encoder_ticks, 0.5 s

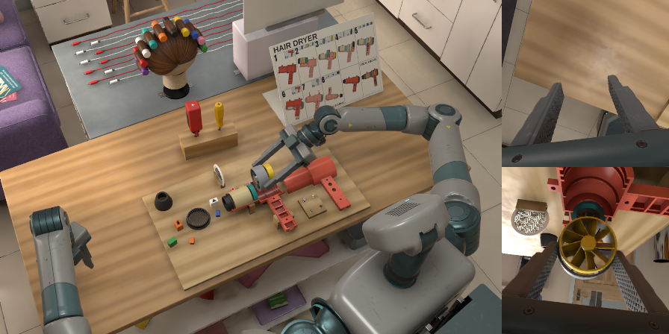R joints 70 50 -74 111 -79 44 -28, 602 -75 141, 17 79 -59, -98 21 1, 76. L joints 95 63 -87 83 -89 98 -140, 617 526 181, 0 0 -100, 35 -94 0, 63. Torso joints 654. Base. Camera -149 546 1502, 47 -36 -80, -61 -80 0
2846,2622,1201,3313,1146,2553,1733,76,3133,2770,1063,2997,1039,3168,459,63,654,0,0,2048

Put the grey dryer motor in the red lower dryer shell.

2787,2619,1202,3284,1163,2524,1642,69,3133,2770,1063,2997,1038,3168,459,63,654,0,0,2048
